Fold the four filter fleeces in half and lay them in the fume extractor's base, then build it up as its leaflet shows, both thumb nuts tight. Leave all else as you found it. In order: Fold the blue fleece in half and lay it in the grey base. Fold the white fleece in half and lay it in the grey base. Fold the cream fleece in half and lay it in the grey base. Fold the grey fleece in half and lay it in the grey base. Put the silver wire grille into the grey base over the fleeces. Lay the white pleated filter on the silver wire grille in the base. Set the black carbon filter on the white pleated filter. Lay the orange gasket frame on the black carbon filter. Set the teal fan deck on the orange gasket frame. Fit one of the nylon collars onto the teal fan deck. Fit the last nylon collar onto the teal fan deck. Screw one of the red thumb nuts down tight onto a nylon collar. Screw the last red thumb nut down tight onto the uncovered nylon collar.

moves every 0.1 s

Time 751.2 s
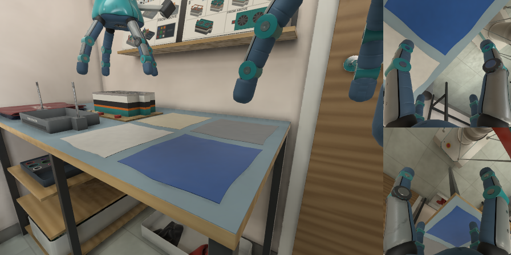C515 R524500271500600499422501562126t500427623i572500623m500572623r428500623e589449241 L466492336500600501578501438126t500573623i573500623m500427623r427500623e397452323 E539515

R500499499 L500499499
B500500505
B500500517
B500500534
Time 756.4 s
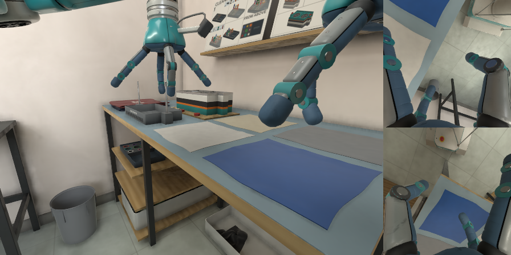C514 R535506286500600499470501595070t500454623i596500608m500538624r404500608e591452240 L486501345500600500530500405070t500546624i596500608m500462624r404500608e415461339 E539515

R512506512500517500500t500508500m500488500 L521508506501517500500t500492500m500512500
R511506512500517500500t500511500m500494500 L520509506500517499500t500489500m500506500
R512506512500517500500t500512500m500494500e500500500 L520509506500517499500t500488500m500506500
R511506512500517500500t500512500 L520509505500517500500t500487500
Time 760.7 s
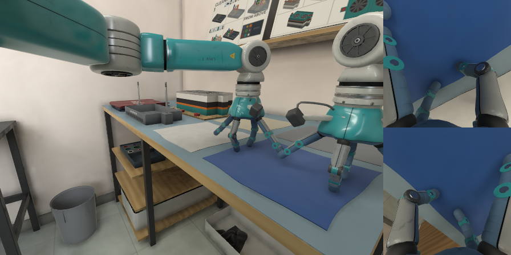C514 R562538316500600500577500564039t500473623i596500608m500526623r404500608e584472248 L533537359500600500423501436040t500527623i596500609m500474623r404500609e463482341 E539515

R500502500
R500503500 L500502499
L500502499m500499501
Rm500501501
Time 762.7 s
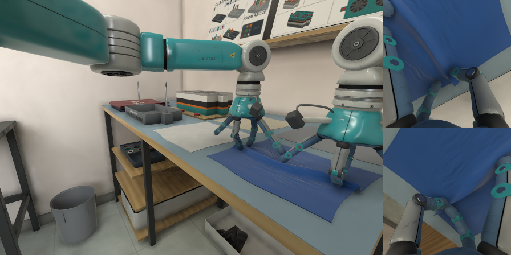C514 R562539316500600500577500564000t500492617i591500613m500504614r409500613e583472248 L534537359500600500423501436022t500513623i596500609m500477623r404500609e463482341 E539515

R499501499i495500504r505500504 L499502499t500495500
R499502499t500513493i494500504m500484490r506500504 Lt500495500
R500503499t500514492i494500504m500483489r506500504 Lt500495500
Rt500515492i494500504m500482489r506500504 L499503499t500494500
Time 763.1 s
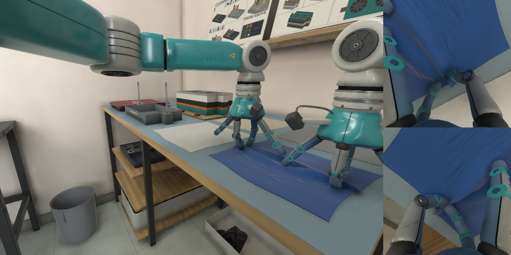C514 R562540316500600500577500564000t500491619i585500617m500503615r415500617e584473248 L534537359500600501423501436018t500508624i596500609m500477624r404500609e463482341 E539515

Rt500517491i494500503m500481488r506500503 Lt500494500
R500503500t500517490m500480487r504500502 Lt500496498m500504498
R500503500t500518489i497500502m500479485 Lt500488492i498500501m500519492r502500501
R501503500t500518488i496500502m500478484r503500501 Lt500481485i496500503m500531483r504500503
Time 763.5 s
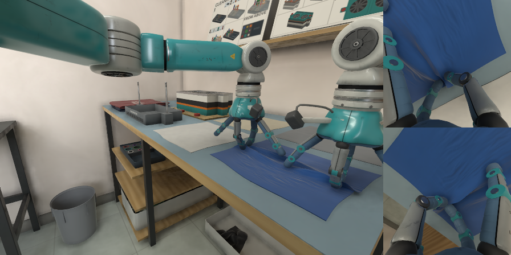C514 R562539316500600500577500564000t500492620i581500620m500504617r420500620e584473248 L534537359500600500423500436003t500500620i595500610m500484621r405500610e463483341 E539515

Ri495500502r503500502 Lt500479483i495500504m500533479r505500504
R500502499i498500501r503500502 Lt500483487i495500504m500527482r505500504
Ri498500501r503500501 L500501500i495500504r505500504
Rt500519487i498500501r501500500 Li495500504r505500504
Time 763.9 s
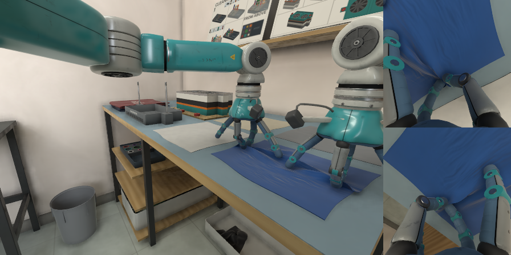C514 R562539316500600500577500564000t500492620i577500621m500504618r424500622e584472248 L534537358500600500423500436000t500499620i590500614m500485620r411500614e463483341 E539515

R501502500i498500501 L499502500i494500504r506500504
Rm500477482r501500500 Li494500504r506500504
Rr501500500 Li494500504r506500504
Li494500503r506500503
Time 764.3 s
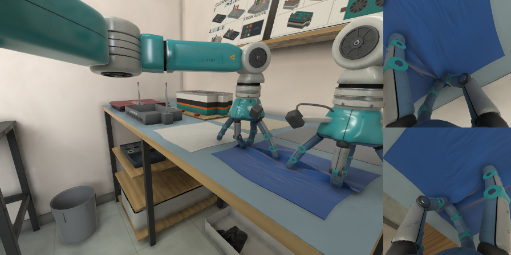C514 R562539316500600500577500564000t500492621i576500622m500504618r425500622e584472248 L534538358500600500423501436000t500498620i584500618m500485620r416500618e463483341 E539515

Li495500503r505500503
L500503501
Li496500502r503500502
Li497500501r502500501
